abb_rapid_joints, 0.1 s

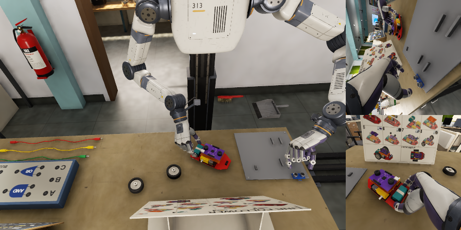R joints -15 24 -36 115 -14 -45 78, 380 -60 25, 16 51 -84, 96 -27 2, 34, tips 20 14 124, 16 82 125, 6 44 73, -10 40 65, -22 40 58. L joints 21 66 -52 94 115 -28 -121, 500 314 61, 61 -3 -79, 6 100 1, 36, tips 15 -12 125, 15 -82 125, 6 -44 74, -10 -40 66, -22 -39 59. Torso joints 839. Base. Camera 932 -108 771, -72 -5 -70, -1 100 -7
T_ROB_R: MoveAbsJ [-15.0,24.0,-36.0,115.4,-14.0,-44.8,77.7], vmax, fine, tool0;
T_ROB_R: g_MoveTo 33.9;
T_ROB_R: Set_thumb [20.1,14.0,123.9];
T_ROB_R: Set_index [16.3,82.1,125.0];
T_ROB_R: Set_middle [6.1,43.7,73.2];
T_ROB_R: Set_ring [-9.6,40.0,65.2];
T_ROB_R: Set_little [-21.6,39.7,58.5];
T_ROB_L: MoveAbsJ [20.6,65.6,-52.4,93.8,115.0,-27.8,-120.6], vmax, fine, tool0;
T_ROB_L: g_MoveTo 36.3;
T_ROB_L: Set_thumb [15.2,-11.5,124.6];
T_ROB_L: Set_index [15.1,-82.2,125.2];
T_ROB_L: Set_middle [6.2,-43.5,74.3];
T_ROB_L: Set_ring [-9.8,-40.2,66.0];
T_ROB_L: Set_little [-21.6,-39.4,59.4];
Set_torso [838.6];
Set_base [0.0,0.0,0.0];

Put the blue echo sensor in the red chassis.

T_ROB_R: MoveAbsJ [-14.8,23.7,-36.2,114.2,-13.9,-44.9,77.6], vmax, fine, tool0;
T_ROB_R: g_MoveTo 31.7;
T_ROB_R: Set_thumb [15.1,15.4,123.9];
T_ROB_R: Set_index [15.4,79.0,125.0];
T_ROB_R: Set_middle [6.1,43.7,72.5];
T_ROB_R: Set_ring [-9.6,40.0,65.3];
T_ROB_R: Set_little [-21.5,39.7,58.5];
T_ROB_L: MoveAbsJ [18.0,64.4,-51.8,92.3,116.5,-22.7,-123.2], vmax, fine, tool0;
T_ROB_L: g_MoveTo 36.7;
T_ROB_L: Set_thumb [15.3,-11.9,124.1];
T_ROB_L: Set_index [15.1,-82.9,125.7];
T_ROB_L: Set_middle [6.5,-43.5,74.2];
T_ROB_L: Set_ring [-9.9,-40.2,66.7];
T_ROB_L: Set_little [-21.5,-39.5,59.4];
Set_base [0.0,0.1,0.0];
